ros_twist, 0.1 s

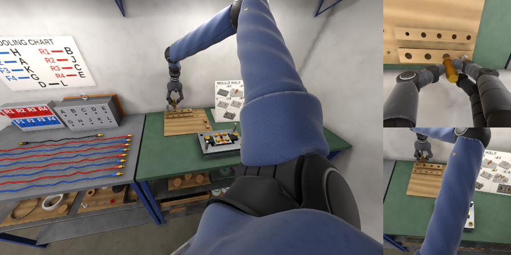R 855 -586 106, 9 3 -100, 57 82 8, 6, tips 0 -14 175, 15 18 178, -15 10 176. Base. Head -44 40. Camera 119 -67 608, 55 -52 -65, -69 -72 0

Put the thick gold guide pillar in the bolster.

twist: {linear: {x: -0.166, y: -0.015, z: 0.053}, angular: {x: 0.00, y: 0.00, z: 0.00}}
gripper: {position: 0.000}
thumb: {thumb_x: 0.000, thumb_y: 0.000, thumb_z: 0.000}
index: {index_x: 0.000, index_y: 0.000, index_z: 0.000}
middle: {middle_x: 0.000, middle_y: 0.000, middle_z: 0.000}
cmd_vel: {linear: {x: 0.000, y: 0.000}, angular: {z: 0.00}}
head: {pan: 0.00, tilt: 0.00}
